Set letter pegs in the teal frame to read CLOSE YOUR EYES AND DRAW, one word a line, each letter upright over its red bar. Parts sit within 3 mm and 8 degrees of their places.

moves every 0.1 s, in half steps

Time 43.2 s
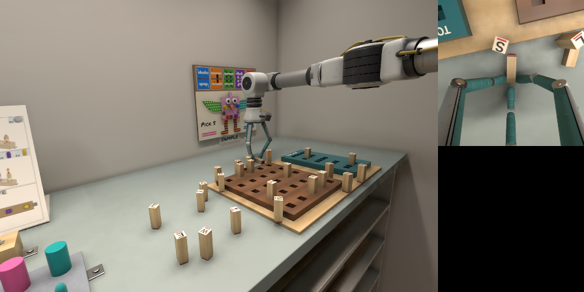C513 R532562453500600500400500505016t500485699i513508699m488506698e590486383

R556496522500468500500
R556496522500468500500
R549498516502474500500
R536500503
R521494490
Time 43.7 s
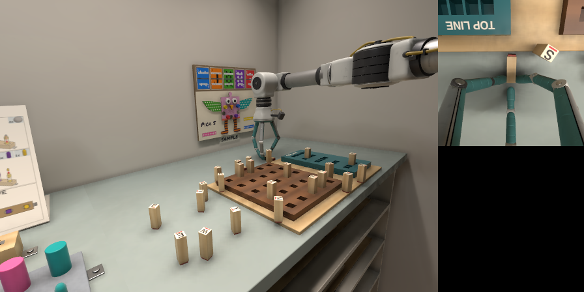C513 R543562457500600500401500485016t500485699i513508699m488506698e597486386

R513482487500498500500
R509470485
R507464485
R509464483
R513466481
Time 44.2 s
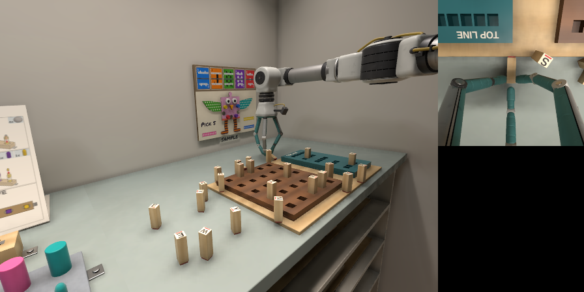C513 R545558456500600500401500485016t500485699i513508699m488506698e604484387

R514470479
R516474477
R518478473
R520482472
R520488470
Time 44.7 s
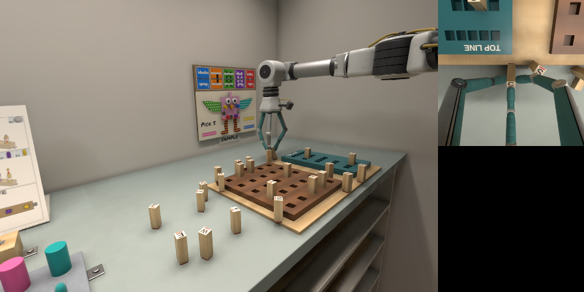C513 R548553451500600500401500485016t500485699i513508699m488506698e612481388

R522492470
R518496475
hold
R505498490
hold
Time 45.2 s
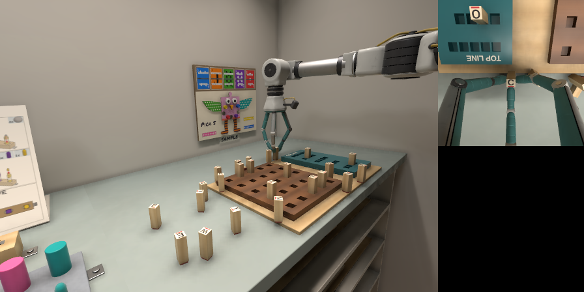C513 R551552448500600500401500485016t500485699i513508699m488506698e619481389

hold
hold
R502476496500492500500t500502500i498497499m502499500
R504452496500482500500t500503499i496496498m503498499
R508416493500456500500
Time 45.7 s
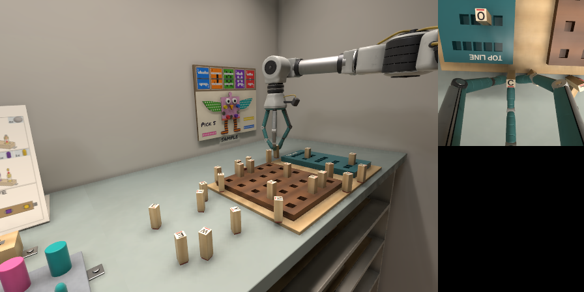C513 R551549447500600500402500479014t500485699i512508699m491505698e619480389

R511396489500432500500t500504499i496496499m502499500
R515406487500410500500
R517432487500400498500m501500500e512464495
R519464487500396498500t500503499e518480497
R519482487500394498500
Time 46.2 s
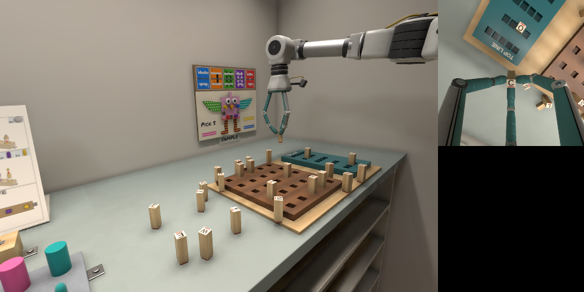C513 R555534446500600500433500426013t500486699i512508699m492505698e622472388

R519492487500394498500
R519496487500392498500
R517496487500392500500
R517496485500392500500
R519498485500394500500
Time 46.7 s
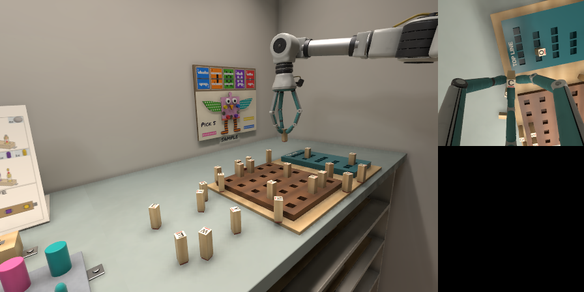C513 R558534444501600501502501400013t500486699i512508699m492505698e627472388

R519498485502394500500
R519498487502394500500
R519498487502392500500
R519496487500392500500
R519498487500392500500
